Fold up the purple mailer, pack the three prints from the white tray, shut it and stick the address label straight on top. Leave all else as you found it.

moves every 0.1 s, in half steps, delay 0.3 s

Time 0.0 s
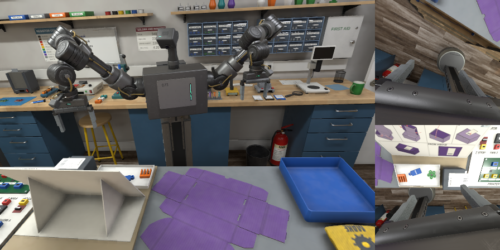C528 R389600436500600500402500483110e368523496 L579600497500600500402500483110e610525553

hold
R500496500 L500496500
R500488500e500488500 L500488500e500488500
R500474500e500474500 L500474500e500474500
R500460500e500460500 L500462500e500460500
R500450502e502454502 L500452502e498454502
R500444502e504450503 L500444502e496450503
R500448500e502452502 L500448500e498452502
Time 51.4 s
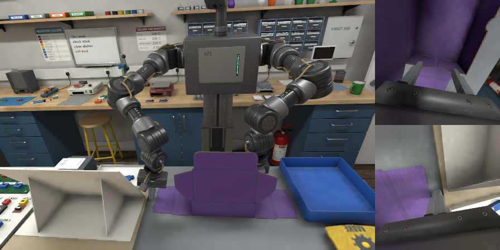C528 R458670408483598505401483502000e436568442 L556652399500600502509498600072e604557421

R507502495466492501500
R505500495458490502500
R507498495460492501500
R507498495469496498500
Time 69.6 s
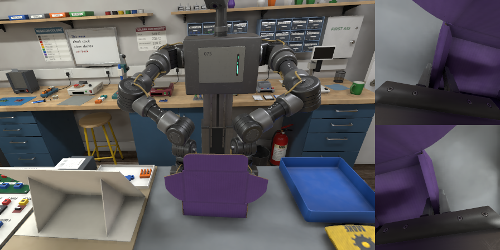C528 R492667405498599486401500510009e446568438 L547664401498599486400499509025e601569423

L503504496499500496490
L503504496499500496490
L503504496499500496490
L501504496499500496490
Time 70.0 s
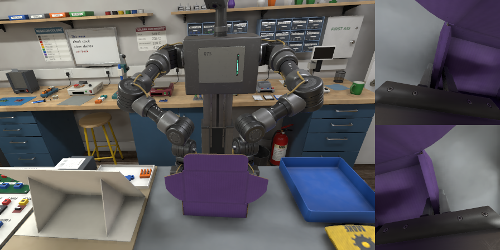C528 R492667405498599486401500510009e446568438 L547664401497599486400498509022e602569423

L501504496499500496490
L499506496499500496491
L499506496499500496491
hold
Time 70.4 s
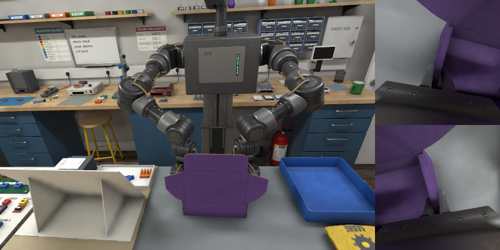C528 R492667405498599486401500510009e446568438 L547664401497599486400498509018e602569423

hold
L497506496500500498492
L497506496500500498493
L494506497500500498495
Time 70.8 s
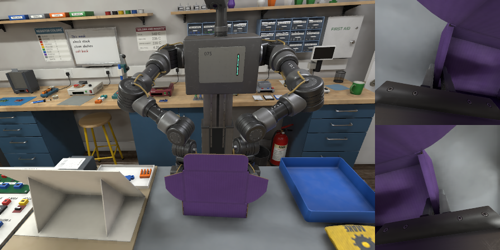C528 R492667405498599486401500510009e446568438 L548664401498599486400499509015e602569423

L492506497500500500495
L492506497500500500495
hold
hold
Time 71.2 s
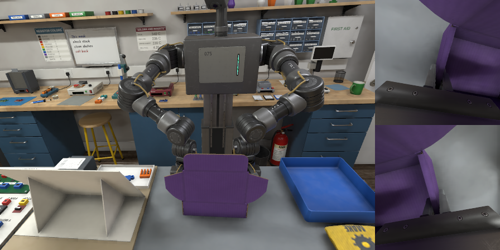C528 R492667405498599486401499510009e446568438 L548664400499599486400500509010e602569423

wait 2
L492514497500500502504
L492522497
L492532497
L492538497
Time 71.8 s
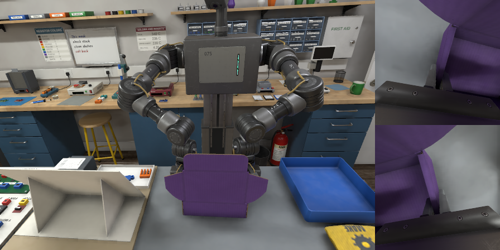C528 R492667405498599486401499510009e446568438 L548664400499599486400500509009e601569423

L492536499502500502504
L492534499
hold
hold
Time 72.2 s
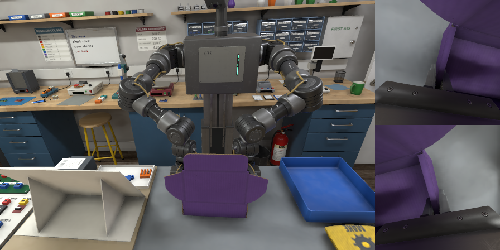C528 R492667405498599486401500510009e446568438 L548666400499599485400501510009e601571423

hold
L492520499500500502540
L492520499500500502540
L497506496500500500537
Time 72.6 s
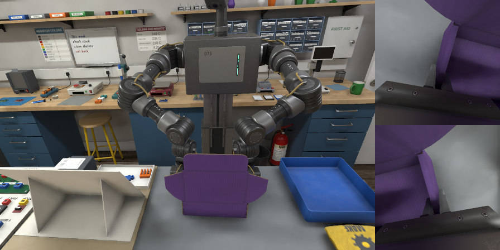C528 R492667405498599486401500510009e446568438 L548667400499599486400501509009e601571423

hold
hold
hold
hold
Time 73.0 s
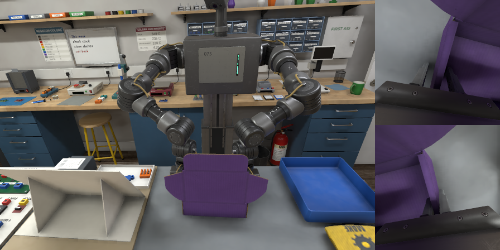C528 R492667405498599486401500510009e446568438 L548669401499599486400500510049e600572424

hold
L497492496
L499470496
L499444494e507456491
L503424496
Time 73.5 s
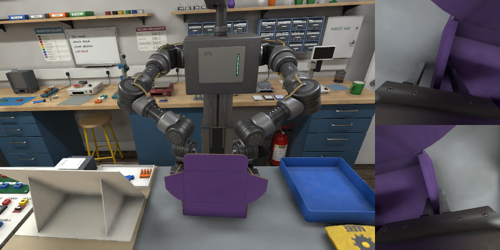C528 R492667405498599486401500510009e446568438 L548669401499599486400500510060e600572424

L512418496496504503500
L526418495493510507500
L551430487482524517500
L582448483471538526500e678476521
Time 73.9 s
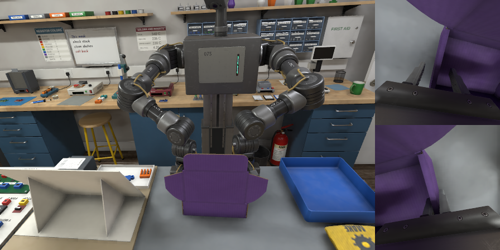C528 R492667405498599486401500510009e446568438 L548657400498599486400500510060e604563422

L595462471460548534500e712496546
L585468458454550534500
L564470433448550533500
R504514499 L541472412443546530500
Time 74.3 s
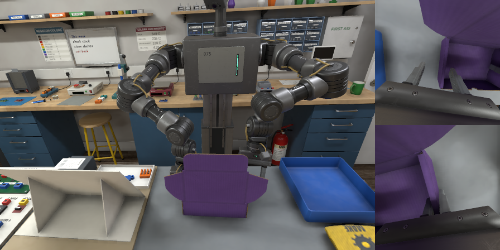C528 R492667405499599486401500510009e446568438 L559643399482595473405490530060e634557426

L525476398441542526500
L514478391443540524500e544546541
L497484402454532518500e504536512
L469494419473518512500e468526484
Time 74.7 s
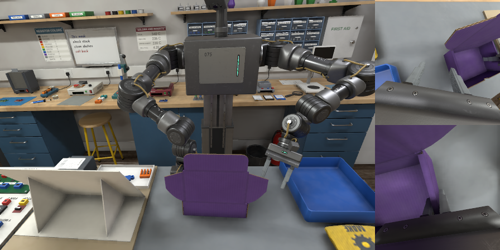C528 R492667405498599486401500510009e446568438 L571637385451574453423489563060e661566440

L446506441489508506500e445522467
L435508454
L450510485500500500500
L473506524
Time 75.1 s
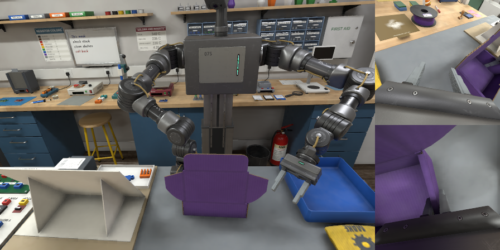C528 R492667405498599486401499510009e446568438 L569634368435555447437500577060e657571439

L495502553
L500498561
L493492557500508500500
L481490555500518500500e517486508
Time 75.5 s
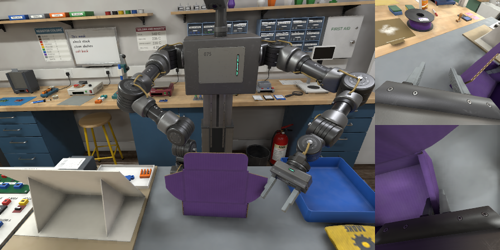C528 R492667405498599486401500510009e446568438 L561635368435554447437500578060e655573438

L468486545500532500500
L456484530502544500500
L447484513502554500500
L438482506502562500500
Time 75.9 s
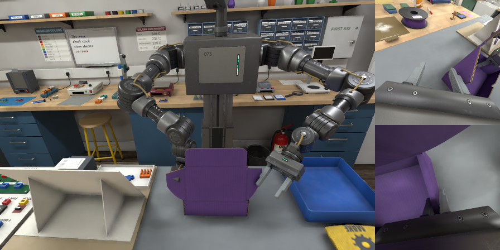C528 R493667405499599486400500509009e446568438 L559633380431554452443501582060e658571439

L437482498500564500500
L440482492500562502500
L448486491502554502500
L458492487502544500500
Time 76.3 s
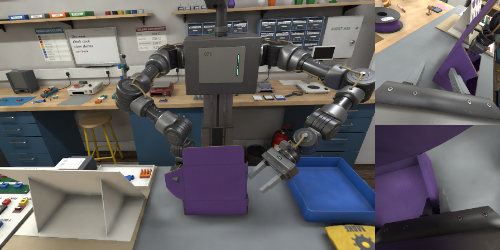C528 R493667405501599486400503509010e444568439 L549630383419555481477501597059e648566432

L470496490500528500500
L483498492500514500500
hold
hold
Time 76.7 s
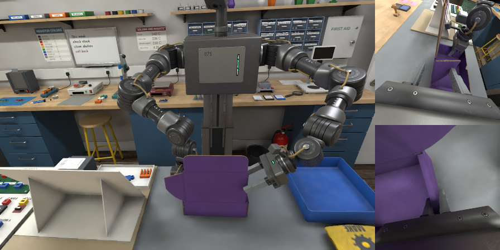C528 R493667405499599486400500510009e446568438 L540628381417555510512500599060e631563425

hold
hold
L489502495500500500460
L481502494500500500460
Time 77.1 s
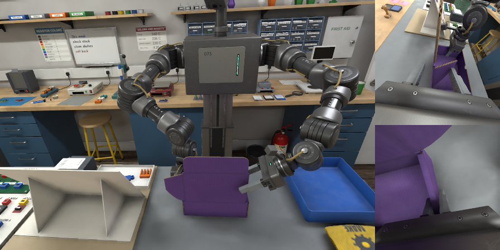C528 R493667405499599486400500510009e446568438 L539627381417555513516500599060e629563425

L483502494500500500460
L493502495500498500460
L497502496500498500490
L500502498500500500492
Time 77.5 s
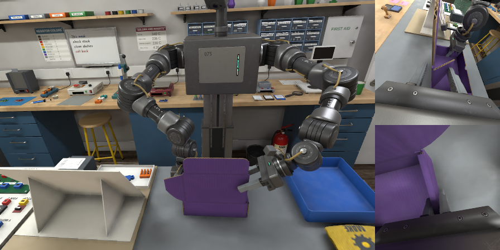C528 R493667405499599486401500510009e446568438 L537627381417555513516500599036e627563424

hold
L498502498500500500480
hold
hold
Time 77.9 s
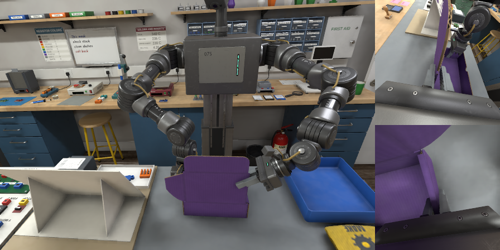C528 R493667405498599486401500510009e446568438 L536627381417555513516501599020e627563424

hold
R500502498
hold
hold
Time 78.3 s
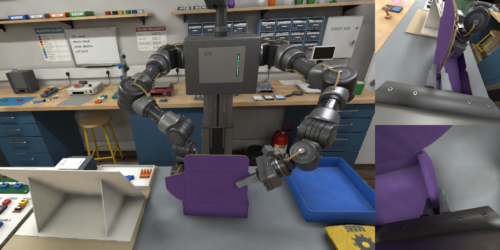C528 R493667405498599486401500510009e446568438 L536627381417555513515501599007e627563425

hold
hold
R500502500500500500531 L500504498
R500500500 L500506498
R500486500 L500508498
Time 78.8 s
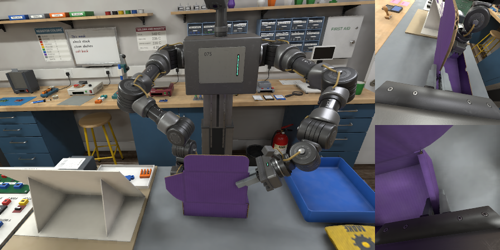C528 R493667405499599486401500510009e446568438 L536627380417555513515501599007e627563425

R500466502
R502434500 L500508500
R504406499498496498500
R497392504496484497500e464424505
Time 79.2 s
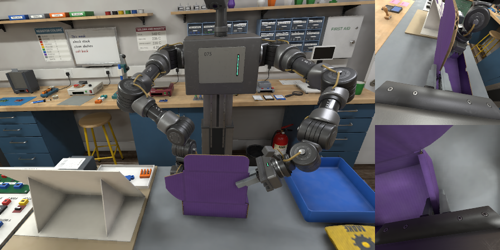C528 R492665405498599487401499511010e446567438 L536627380416553513516500599007e627564425

R480398517497468494500e440424518
R445444540502446500500e423450530
R426478550504426501500e415470542
R417500559507414505500
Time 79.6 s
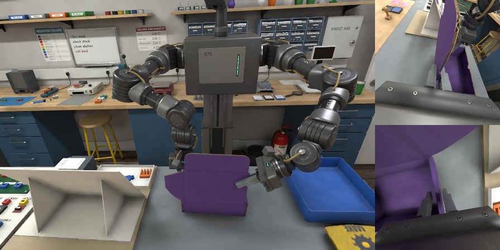C528 R490647407498599487400498501040e441554438 L536627381417554513516500599007e627564424

R417502561507414505500
R419500561507414505500
R419502561507414505500
R419502561507414507500
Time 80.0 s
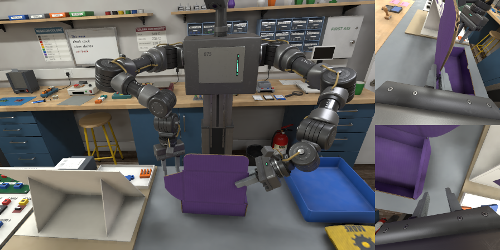C528 R475644418502600490414497449040e424549447 L535627380417554513516500599007e627564424

R419502559507414507500e439484557
R425500554507420507500
R434500547507430505500
R449502539505446505500
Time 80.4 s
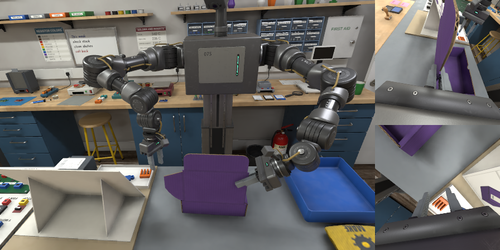C528 R459644431502600496457497410040e409547459 L536627380417554513516500599007e627564425

R465500525503462504500
R483500512502480502500
L504508497
hold
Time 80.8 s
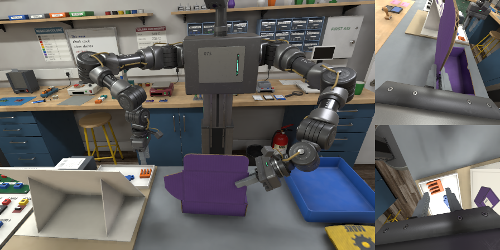C528 R447644439500600499495499400040e402546467 L536627381417554513516500599007e627564425

hold
hold
hold
hold
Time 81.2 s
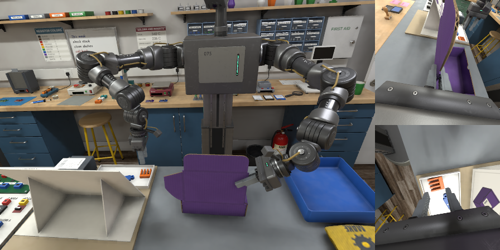C528 R447644439500600500498500400040e402546468 L536627380417554513516500599007e627564425

R502498500
R502498502
hold
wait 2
R498522498500498500528
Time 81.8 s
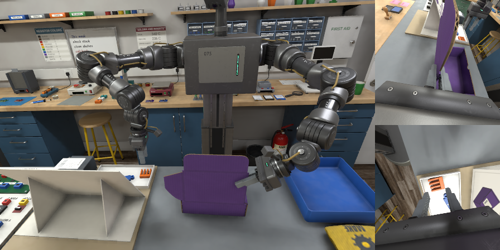C528 R447644440500600500498500400040e401546468 L536627380417554513516500599007e627564424

R498544498
R496562501
R496566501e507534491
R498562500
R500554498
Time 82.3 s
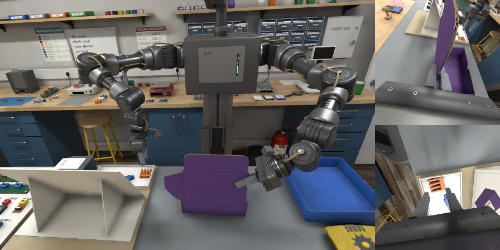C528 R447649440500600500499500400050e402551467 L536627380417554513516500599007e627564425

R500546498
R500540500
R500524500
hold
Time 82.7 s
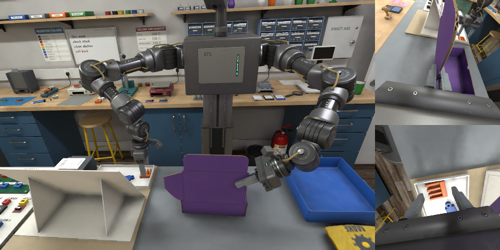C528 R446661440500600500499500400068e403557465 L536627380417554513516500599007e627564424

R502502498
hold
hold
R500500498500500500495
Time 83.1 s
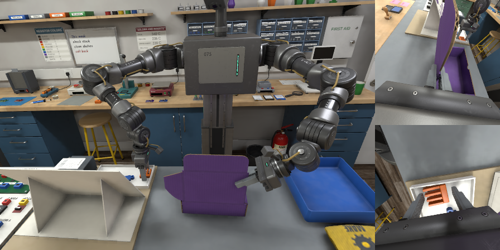C528 R446666440500600500499500400068e404559465 L535627380417554513516500599007e627564424

hold
R500500500
R500500500500500500495
hold
R502500498500500500495
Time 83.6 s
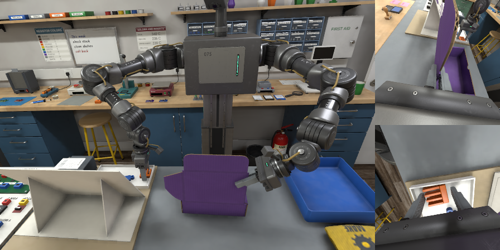C528 R446666440500600500499500400063e404559465 L536627380417554513516500599007e627564424

hold
R502500500500500500495
R500500500
R500500500502500500495
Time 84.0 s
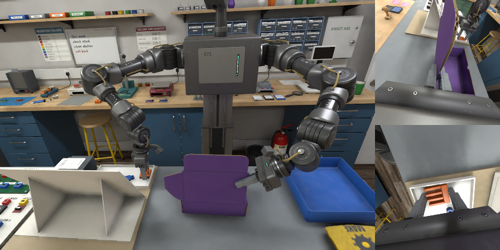C528 R446666440500600499499499400053e404559465 L536627380417554513516500599007e627564424

hold
R500500498500500502495
hold
R502500498500500500500
